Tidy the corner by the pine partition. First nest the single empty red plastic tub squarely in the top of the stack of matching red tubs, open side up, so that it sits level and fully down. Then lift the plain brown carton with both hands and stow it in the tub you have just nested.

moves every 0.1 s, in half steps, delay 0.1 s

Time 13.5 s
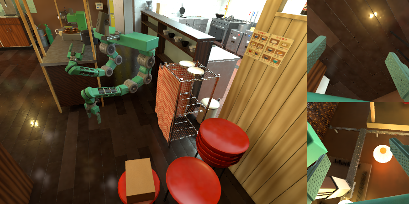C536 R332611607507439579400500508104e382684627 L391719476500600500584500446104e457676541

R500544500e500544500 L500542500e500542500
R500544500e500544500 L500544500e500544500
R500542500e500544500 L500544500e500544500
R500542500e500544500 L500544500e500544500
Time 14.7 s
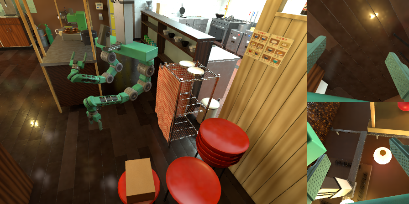C536 R332629607507439579400500508104e381703627 L391737476500600500584500446104e456695541

R463522517487502470500 L572514470493500490460
R455530520485502462500 L603520459490500487460
R456532518485500462500 L613520455489502486500
R456532515486498460500 L616520452490502484460
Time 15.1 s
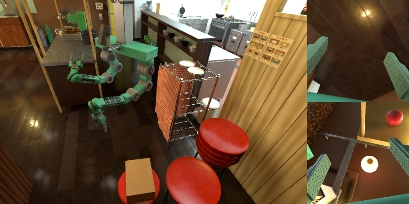C536 R325634610496445583402520509104e381703627 L406740470506600495584492446094e461697542

R455532514486498460500 L616520452490502484460
R458534511487498462500e500502500 L615520451490500484466e534508511
R458538511487498462460 L616520452489500483500
R460540508489498460460 L616520452489500483500
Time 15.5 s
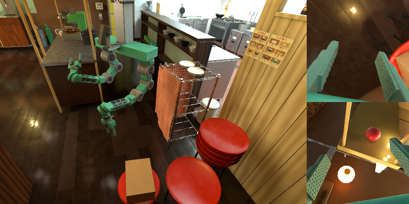C536 R316640613482456588411546505104e381703627 L429744460516598488582480446059e469700545

R460542506490498459460 L616522452489502483500
R462542504490496459500 L615520454489502483500
R463544503492494460460 L615520454489502483500
R466544503492494460460 L615518454490500484500
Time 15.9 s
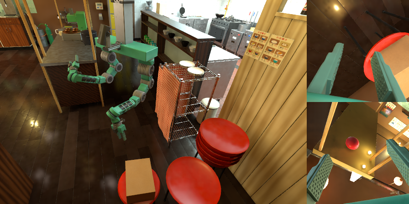C536 R308649614470469590428569500089e381703627 L453748450527594481578467447047e475703547

R467546499492494460460 L616518452490500484500
R469546497492494460460 L615518451487500484500
R470546496494492460460 L612516451487502484500
R472548494494492460460 L612516454489502483500
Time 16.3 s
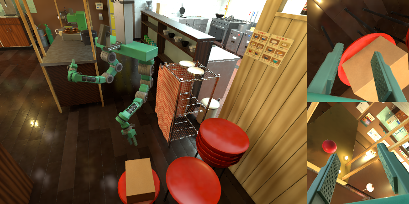C536 R302658614459483590450586493060e381703627 L477752441537589474574455450047e480706547

R475548491494490460460 L615518454489502483500
R476550490494490460460 L616520452489502483500
R479550490494488460462 L615516451487502484500
R482550487496488462500 L613516452489502486500
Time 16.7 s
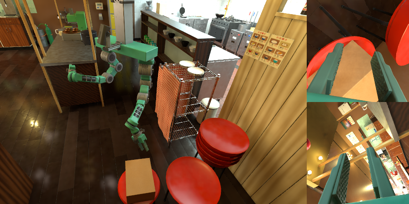C536 R297668612451499587476596488025e381703627 L500756431546582467567443452047e484709546

R483548486496488462500 L612516454489500486500
R483550483496486462500 L613516452487500484500
R484550482496486462500 L613516452487502484500
R489550480496484462500 L605514455489502486500
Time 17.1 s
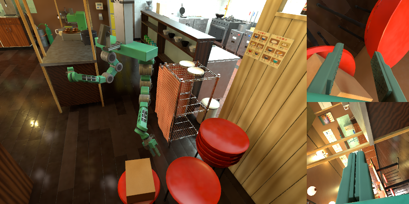C536 R293678609445515582504599484000e381703627 L523759422554575461561434457047e488710542

R492548480497486463500 L592514462490502487500
R496530487499490476500 L557508475
R497512494
L500500497499500499500
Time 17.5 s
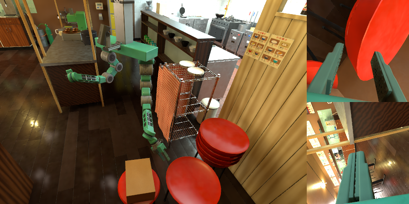C536 R292686606443528578525595484000e381702627 L539761416559569457556427459047e492710537

hold
L497500500
hold
hold
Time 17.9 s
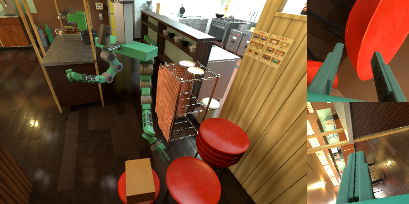C536 R291686606443528577525595484000e381702627 L538761416559568457555427460047e492710537

R499518490500492486500 L520522486
R497538483497486472500 L540542472
R500550475499482465500 L551552466
R501550473497480463500 L547546465
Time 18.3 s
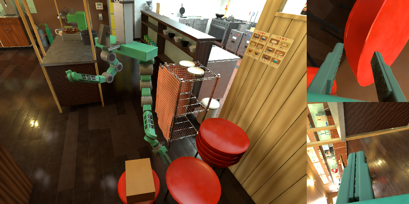C536 R291690604442535574538591486000e382702627 L543767412559568457555427460047e493709533

R503548472497480463500 L538542473
R503542475499482467500 L528532480
R503528483499486479500 L516520490
R501512493
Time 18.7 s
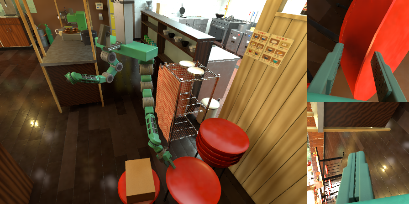C536 R292700598443549566560580492000e381702627 L551774407559568457555427460047e497705524

R500502500
L499500501500500500460
L499500499500500500460
L500500497500500500460
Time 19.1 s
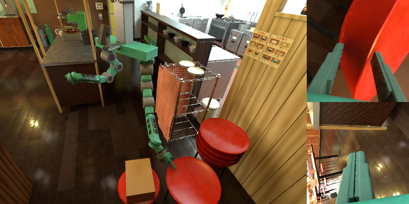C536 R292700598443551565561579492000e382702627 L551774407559568457555427460047e497705524

L501500499500500500460
L501500501500500500462
hold
hold
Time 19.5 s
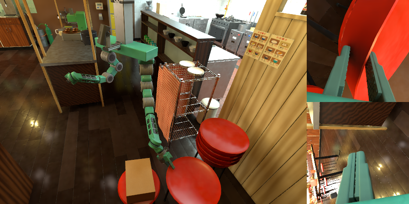C536 R292700598443551565561579492000e382702627 L551774407559568457555427460026e497705523

hold
R500502497500500497500 L500500500
R503518489500492486500 L500488500
R507534479500482475500 L500470500
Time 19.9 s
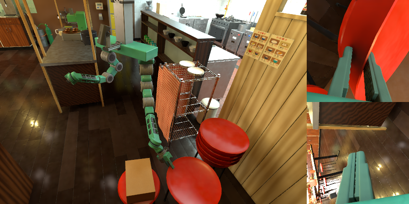C536 R292701598444552564562578492000e382702627 L551774407559568457555427459020e497705524

R511542472499476467500 L501450499
R514540469497478469500 L503440497
R510526476497486480500 L503454494
R504512487497494492500
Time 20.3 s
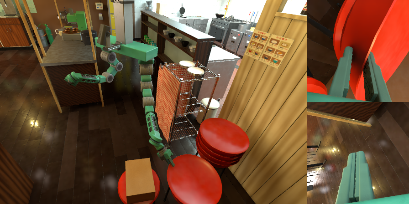C536 R294708593447563556577563502000e382702627 L551766408558570458557429458019e497704525

hold
L500496500
L501494499494500494500
hold
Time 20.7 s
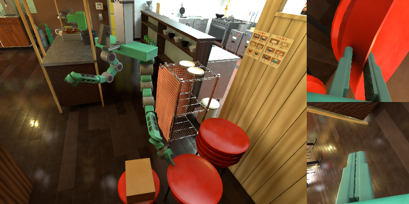C536 R294709592447565555578562502000e382702627 L551765407558570458557429459019e497704525

hold
L501496499497500494500
hold
hold
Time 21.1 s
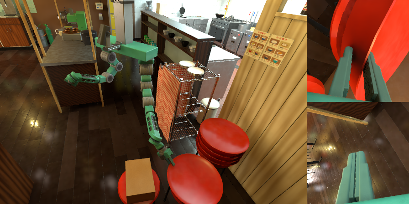C536 R294709592447565555578562502000e382702627 L551765407559569457556427460019e497705526

hold
L503496497496500496500
hold
R501500499
hold
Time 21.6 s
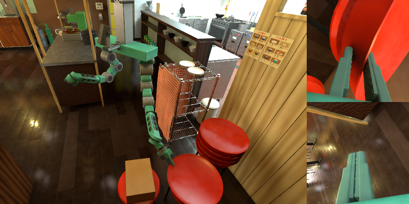C536 R294709592447565555578562502000e382702627 L551765407559568457555427460019e497705526

L501496499
hold
R501500499
hold
R506508492500494494500 L501482499
R511524477499484482500 L503458500
R517536469497478472500 L504430499
R521538465497474469500 L504408499
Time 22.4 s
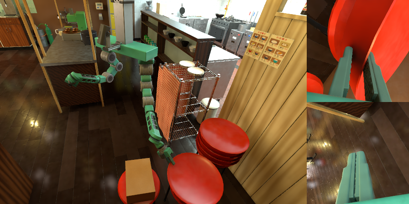C536 R296712589449569551583556508000e382702627 L551760408559569457556427460019e496705527

R524536465496472467500 L504392499
R526534463494472469500 L506382500
R526532463494472472500 L507378501
R528530463494472472500 L506378500497498494500
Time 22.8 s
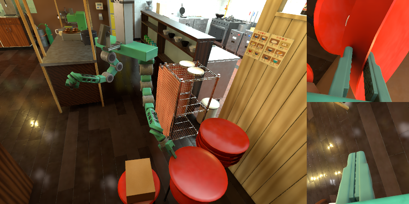C536 R300719582456581540590537523000e382701627 L551739408559569457556427460019e496703528

R531528463494470472500 L513380507
R533526462494470472500 L523384517497498494500
R534524463493470473500 L542404540494496494500
R535522465493470473500 L562434562497494494500
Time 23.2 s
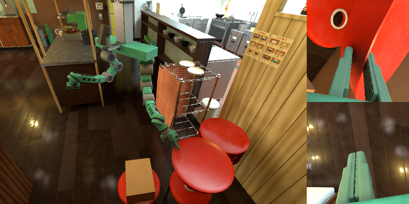C536 R306725575466589529589521541000e382701627 L554716411559569458556427460019e497698527

R537520466492470475500 L576464579499492496500
R538518468492470475500e500502500 L580484584499492496500e517510545
R540516463489468475500 L583494584497492494500
R540512463489468475500 L585498585497492494500
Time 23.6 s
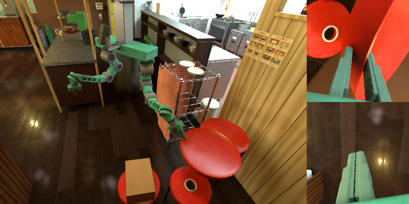C536 R314729568478596518581508558000e382701627 L568710426561569461558427463019e501699534

R541512465489468477500e503492503 L586500586499492496500e506518531
R543508466489468477500 L583500586499492496500
R545506466489468477500 L583498584497492494500
R545504466486466477500 L583498586499492493500
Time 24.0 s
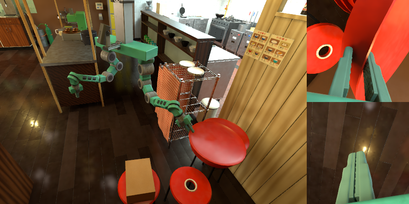C536 R322731561491599507566501575000e382700628 L585711444563568463559427465019e503702543

R534502475489474483500 L582498585500492494500
R518502487 L582496585499492496500
L583498584499492496500
L582496582499492493500
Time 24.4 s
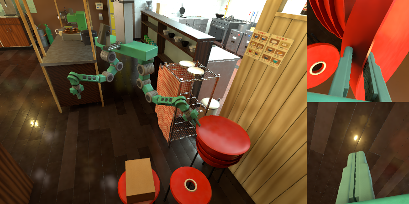C536 R328731557500600500555500584000e382699628 L601711462564569467561428467019e506705550

R500500500500500500500 L571498574499492493500
L559498562499492496500
L540496540
L521494518
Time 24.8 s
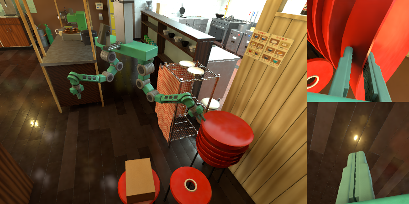C536 R327731557500600500555500584000e382699628 L614712476566569470562428470019e508705553

Le499492504
hold
L500498497
L501500499
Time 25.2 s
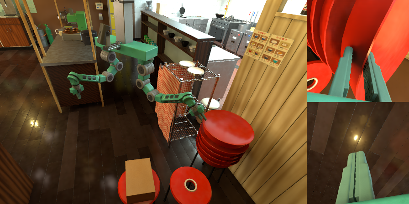C536 R327731557500600500555500584000e382699628 L616711477566569470562427470019e509705554

L501514496
L501530496500500494500
R501500499 L500540494
L500536497
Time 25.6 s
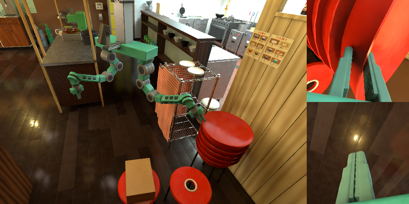C536 R328731557500600500555500584000e382699628 L616716477567569471562427470019e508706554

L501530499
L503524500
L503512500
hold
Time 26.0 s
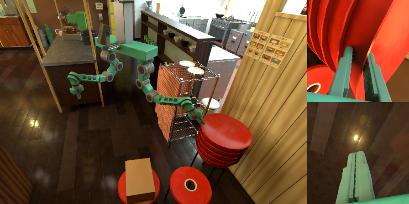C536 R328731557500600500555500584000e382699628 L616722476567568470561427470019e507708555

hold
L501506501501500501523
hold
hold
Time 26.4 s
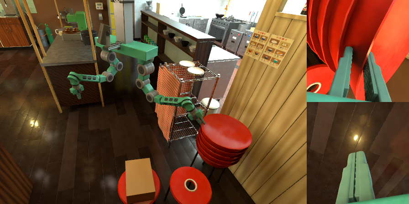C536 R328731557500600500555500584000e382699628 L616722476566569470562428470019e507708555

hold
L500504500
hold
hold
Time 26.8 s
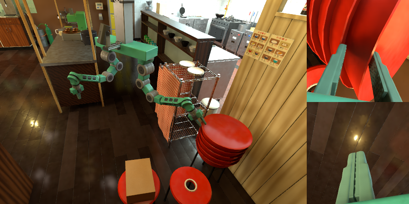C536 R328731557500600500555500584000e382700628 L616722476566569470562427470041e507708555

hold
R500500494 L487490504
R500502486499498499500 L465466515
R501504476499496499500e494494489 L436448521500502500500e484502513
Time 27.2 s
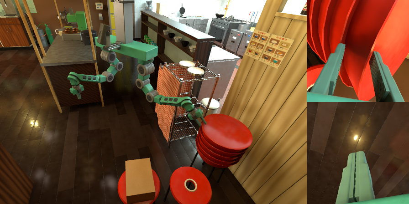C536 R328731556500600500555500584000e382700627 L614721477566569471562427470042e507708556

R499504470497496500500 L415446522503506500500
R501506467497496500500 L398464514506510503500
R501506465497496500500 L385486504508516506500
R503506460497496500500 L381506494510520507500
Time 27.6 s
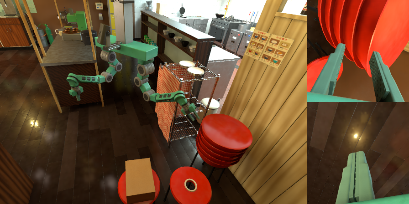C536 R328732550500600499552501585000e380699624 L597712481564570469561429465042e499709561

R503506458497496500500 L380516490513522507500
R504506459497496500500 L381520488513522507460
R503508460497494500500 L380520487511524509460
R503508460 L380520487511524509460
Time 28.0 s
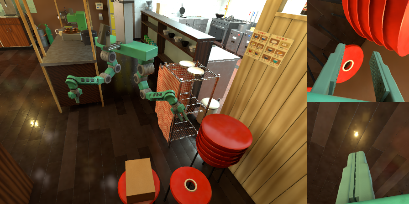C536 R329734542501600497550502587000e378700619 L573715479556575466557435451042e490710569

R503506458497496500500 L378520488511524509500
R503506458497496500500 L378520488513524507462
R502508459497494500500 L378522488513524507500
R503508460497494500500 L378522488511524509500
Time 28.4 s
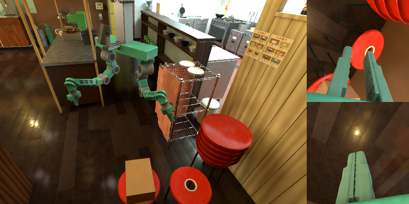C536 R329735533501600496547503588000e375700614 L548719476547581463551442437017e486710577

R503506460497496500500 L378522488511524509500
R504506459497496500500 L380520490510524507500
R503508458497496500500 L377520490511524509500
R503506458497496500500 L377520490511524509500
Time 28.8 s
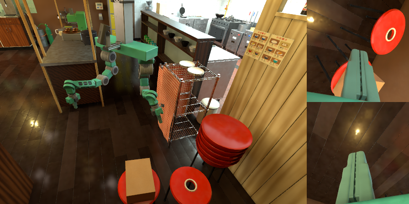C536 R330737525501600495544504590000e373700609 L524723474537585463542449425000e486709582

R502506459497496500500 L377520490511524509500
R504506459497494500500 L377520490511524509500
R503508460497494500500 L380520490511524509500
R504506459497496500500 L378522491513524507500
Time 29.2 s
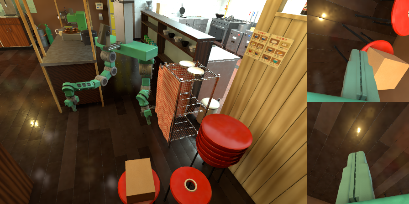C536 R331738517502600494540505591000e372699603 L500727472527590465532457415000e488709582

R502506459497496500500 L378520491511524509500
R502506459497496500500 L378518491511522509500
R503508458497496500500 L376520491511524509500
R503506458496494499500 L376520491511524509500
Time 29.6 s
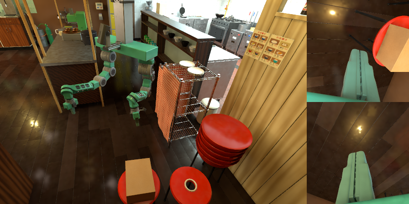C536 R331740509502600492538506592000e370698597 L476731471517593469520466408000e489709576

R503506458 L378520491511524509500
R503506460497496500500 L380518493511524509500
R503508460497496500500 L377518493511524509500
R503508460497494500500 L380518493511524509500
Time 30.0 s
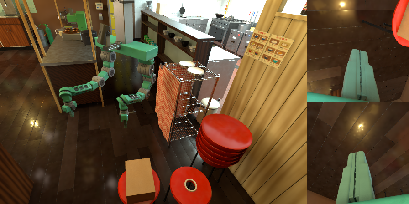C536 R332741500503600491535508593000e369695592 L451735469508596474505474404000e485708566

R503506460497494500500 L380518493511524509500
R502504462497496500500 L380518493510524507500
R501506465497496500500 L378518494510524507500
R501506467 L378518494511524509500
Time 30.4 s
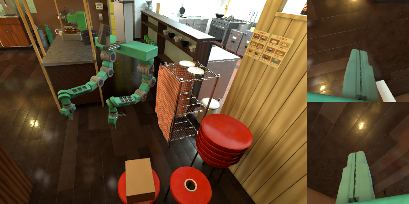C536 R332742492503599490532509594000e367692586 L427739468500598481490481402000e478707556

R503504472497498500500 L380518493511522509500
R501504473497498500500 L385516493511522509500
R501504476497496500500 L393514494510520507500
R503504483 L419510496507516507500
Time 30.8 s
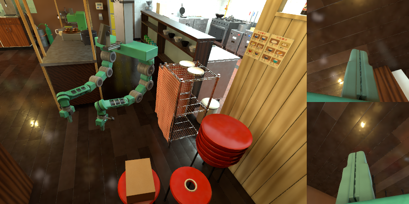C536 R333744487503599488530510595000e366690582 L404743467493599490476488404000e467704546

L459504498
R501500499 L492502500
hold
hold
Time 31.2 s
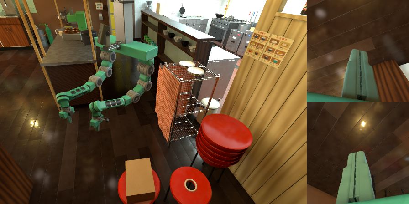C536 R333744485504599488529511595000e366689580 L396744466491599492471490405000e461702541

hold
hold
R497498500 L499500499
hold
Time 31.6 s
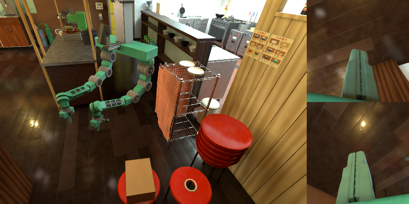C536 R333744485504599488529511595000e366689580 L396744466490599492472490405000e462702542

L500500497
hold
hold
hold
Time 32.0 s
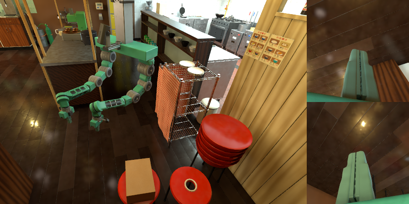C536 R333744485504599488529511595000e366688580 L396744466490599492472490405000e462702541

B500501500
B498509500
L500500500 B495522500
B492537501
B489550501
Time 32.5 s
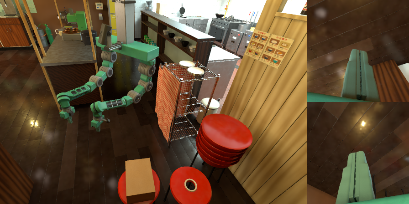C536 R336743484503599488529511595000e369688579 L399744464490599492471490405000e465702540

B488556501
B488556500
B489550500
B491541500
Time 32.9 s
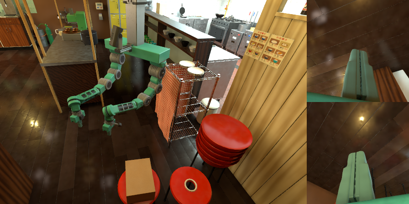C536 R361744474504599488529511595000e391688571 L424744455491599492472490405000e486702532

B495526501
L494500503 B499511500
B504509500
B509519500
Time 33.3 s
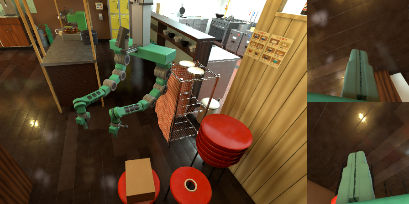C536 R371744470504599488529511595000e403688566 L434744451490599492472490405000e498702527

B515534500
B520546501
B523554501
B523556501
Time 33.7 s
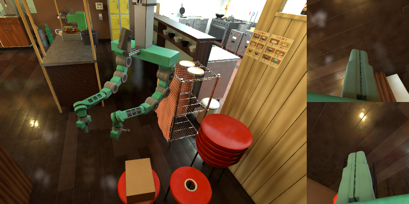C536 R379744457504599488528511595000e409688555 L442744438491599492472490405000e505702516

B523555500
B520548500
B517539500
B511525500
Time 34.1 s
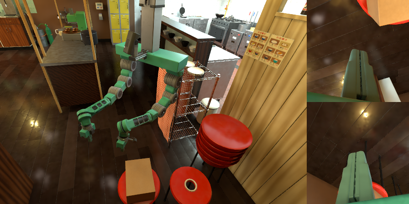C536 R392743437504599488528511595000e424688534 L456743418490599492472490405000e519702496

B505512501
B503502507
B506500520
B511502536
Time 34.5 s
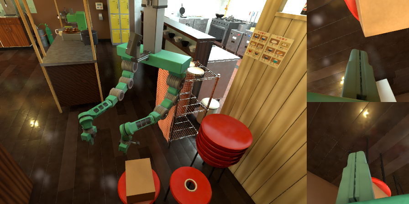C536 R396744432504599488527510596000e428688527 L460744414490599492473490404000e524702490

B516504551
B520506563
B523507570
B524507574
